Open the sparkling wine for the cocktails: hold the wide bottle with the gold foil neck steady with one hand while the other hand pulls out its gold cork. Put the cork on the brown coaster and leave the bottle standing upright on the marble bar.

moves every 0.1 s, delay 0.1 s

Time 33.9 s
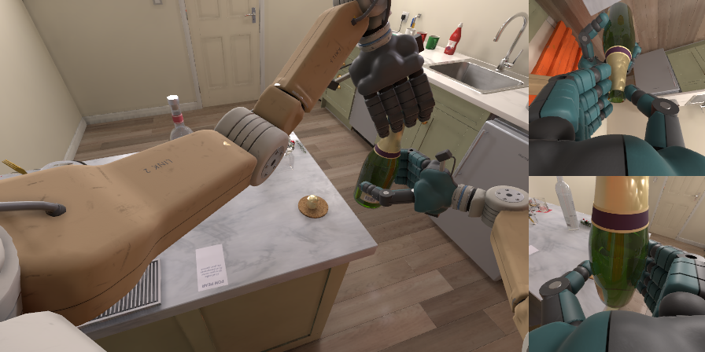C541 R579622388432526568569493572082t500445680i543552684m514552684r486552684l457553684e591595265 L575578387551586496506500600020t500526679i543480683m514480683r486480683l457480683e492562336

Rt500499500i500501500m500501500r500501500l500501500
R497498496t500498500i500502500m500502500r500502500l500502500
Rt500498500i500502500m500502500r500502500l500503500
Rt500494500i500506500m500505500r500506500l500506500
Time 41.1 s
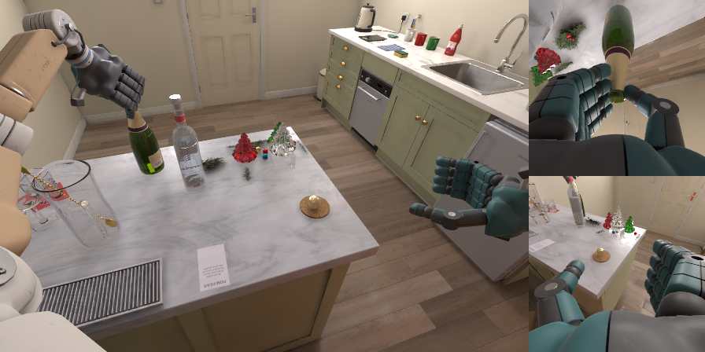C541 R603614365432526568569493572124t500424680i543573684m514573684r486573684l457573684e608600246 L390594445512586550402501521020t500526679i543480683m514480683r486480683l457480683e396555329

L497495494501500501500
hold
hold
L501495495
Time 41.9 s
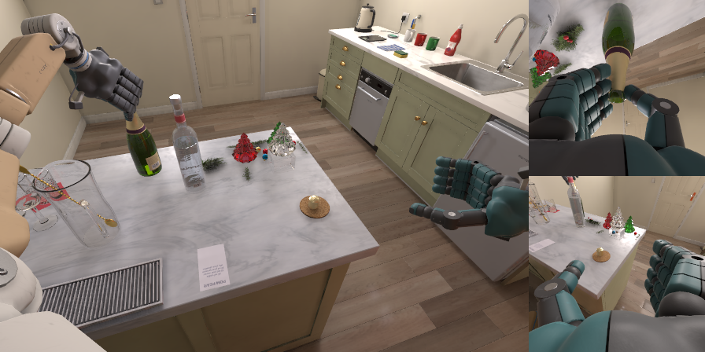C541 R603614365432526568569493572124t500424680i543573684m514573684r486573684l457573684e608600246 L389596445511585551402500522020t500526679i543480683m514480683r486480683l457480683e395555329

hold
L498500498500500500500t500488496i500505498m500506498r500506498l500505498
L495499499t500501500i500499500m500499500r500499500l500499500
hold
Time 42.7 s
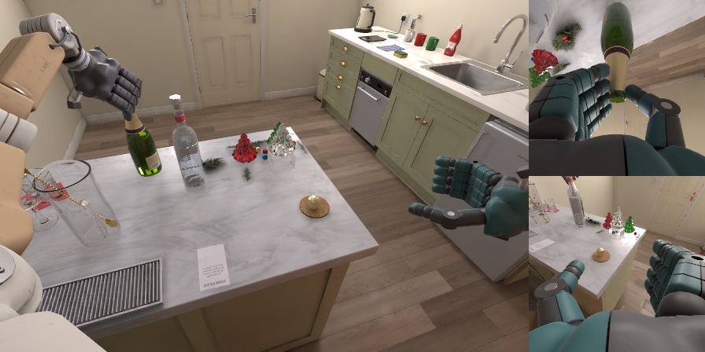C541 R603614366432526568569493572124t500424680i543573684m514573684r486573684l457573684e608600247 L387596446511585551402500522025t500529680i543477683m514477683r486477683l457477683e397554331

Lt500512500i500489500m500489500r500488500l500489500
Lt500511500r500491500
Lt500504500
hold
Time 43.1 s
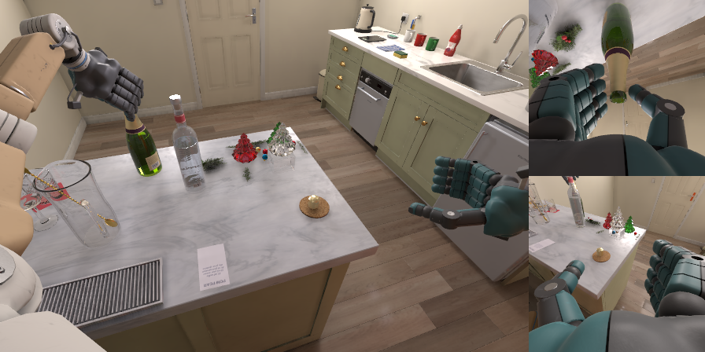C541 R603614366432526568569493572124t500424680i543573684m514573684r486573684l457573684e607600247 L387596446511585551402500522045t500538680i543467683m514467683r486467683l457467683e397554332

L500496497t500502500i500496500m500496500r500496500l500496500
L500488497t500508500i500491500m500491500r500491500l500491500
L501479496t500510500i500488500m500488500r500488500l500488500
L501469495i500491500m500491500r500491500l500491500
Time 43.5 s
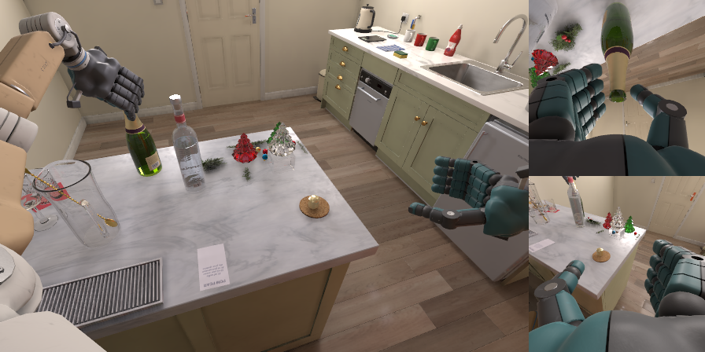C541 R603614366432526568569493572124t500424680i543573684m514573684r486573684l457573684e608600247 L387593446511585551402500522055t500542680i543461683m514461683r486461683l457461683e397552332

L500462495
L499456495
L498455493
L496455490
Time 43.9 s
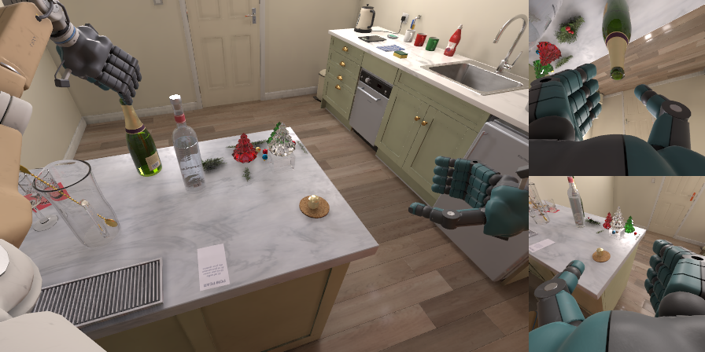C541 R603614366432526568569493572124t500424680i543573684m514573684r486573684l457573684e607600247 L387579446512585551402500522068t500548680i543454683m514454683r486454683l457454683e399546334

L493456487
L493458485
L493462485
L495469488
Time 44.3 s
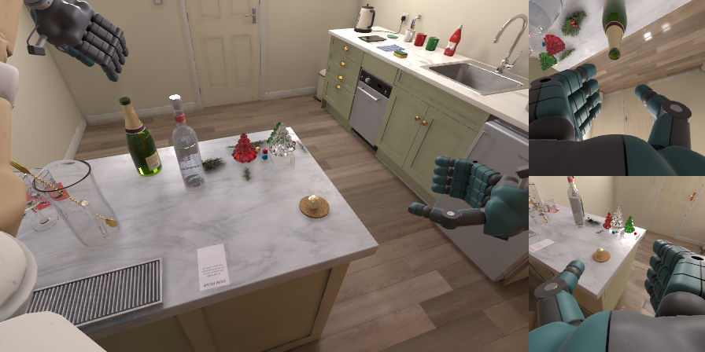C541 R603614366432526568569493572124t500424680i543573684m514573684r486573684l457573684e607600247 L384561442512585551402501522068t500548680i543454683m514454683r486454683l457454683e400536335

L498477490
L500487493500499501500
hold
hold
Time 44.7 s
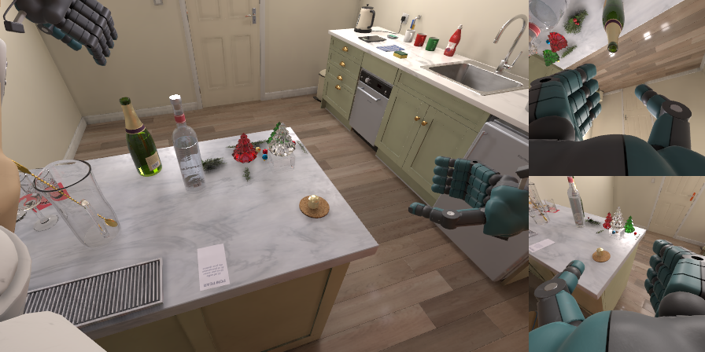C541 R603614366432526568569493572124t500424680i543573684m514573684r486573684l457573684e607600247 L382551440511586550402500522068t500548680i543454683m514454683r486454683l457454683e401529335

hold
hold
hold
hold
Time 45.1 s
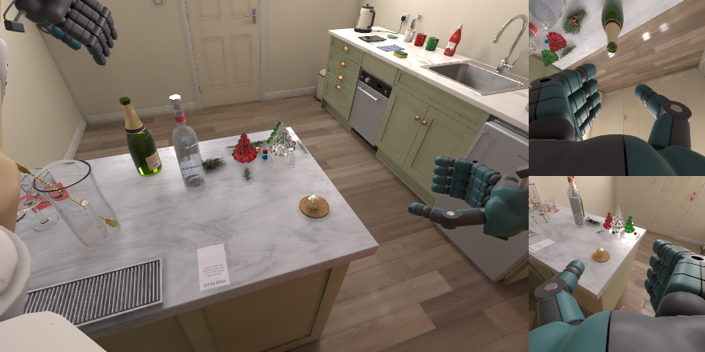C541 R603614366432526568569493572124t500424680i543573684m514573684r486573684l457573684e607600247 L382551440511586550402500522068t500548680i543454683m514454683r486454683l457454683e401529335

hold
hold
hold
hold
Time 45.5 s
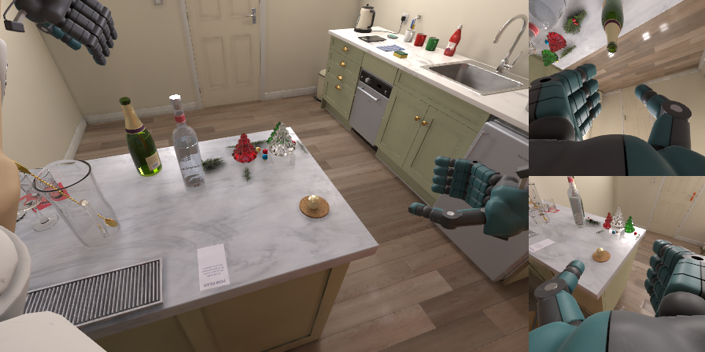C541 R603614366432526568569493572124t500424680i543573684m514573684r486573684l457573684e607600247 L382551440511586550402500521068t500548680i543454683m514454683r486454683l457454683e401529335

hold
hold
hold
hold
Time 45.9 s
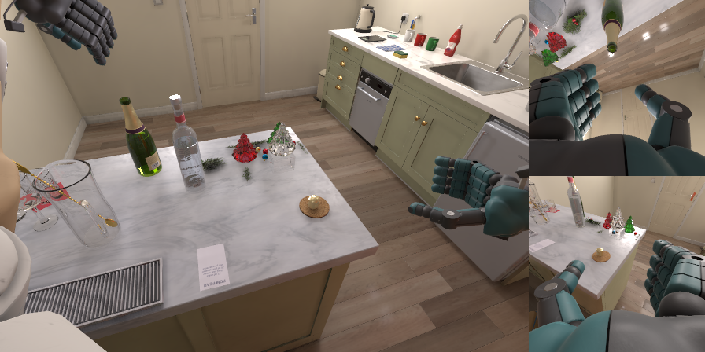C541 R603614366432526568569493572124t500424680i543573684m514573684r486573684l457573684e607600247 L382551440511586550402500521068t500548680i543454683m514454683r486454683l457454683e401529335

hold
hold
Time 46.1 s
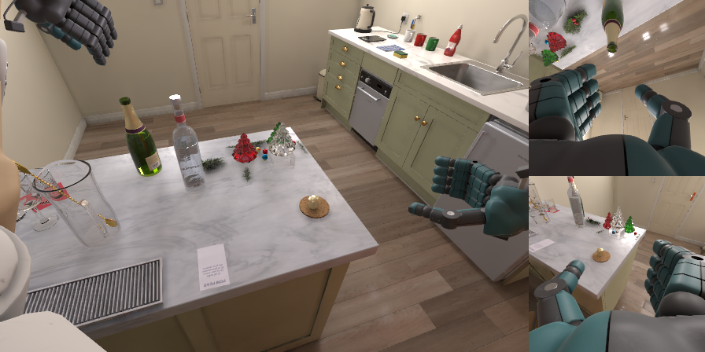C541 R603614366432526568569493572124t500424680i543573684m514573684r486573684l457573684e607600247 L382551440511586550402500522068t500548680i543454683m514454683r486454683l457454683e401529335

hold
hold
hold
hold
hold
hold
hold
hold
hold
hold
hold
hold
hold
hold
hold
hold
hold
hold
hold
hold
L501499496
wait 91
L501498496
hold
hold
L502499495
done
